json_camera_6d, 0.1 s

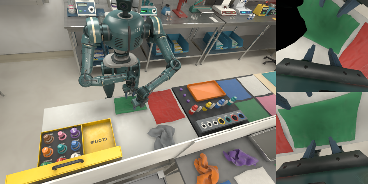R -66 34 1139, -9 70 71, -95 16 -28, 44. L -3 111 1066, -17 52 84, 86 -34 38, 44. Base. Camera 961, 13 -62 -77
{"right": {"position": [-0.066, 0.034, 1.139], "rotation": [0.309, 0.699, -0.645, -0.946, 0.159, -0.281], "gripper": 0.044}, "left": {"position": [-0.003, 0.111, 1.066], "rotation": [-0.482, -0.784, 0.391, 0.860, -0.338, 0.383], "gripper": 0.044}, "base": [0.000, 0.000, 0.000]}

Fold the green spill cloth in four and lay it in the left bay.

{"right": {"position": [-0.066, 0.037, 1.144], "rotation": [0.310, 0.690, -0.654, -0.947, 0.159, -0.281], "gripper": 0.044}, "left": {"position": [-0.029, 0.117, 1.076], "rotation": [-0.355, -0.827, 0.435, 0.922, -0.232, 0.310], "gripper": 0.044}, "base": [0.000, 0.000, 0.000]}
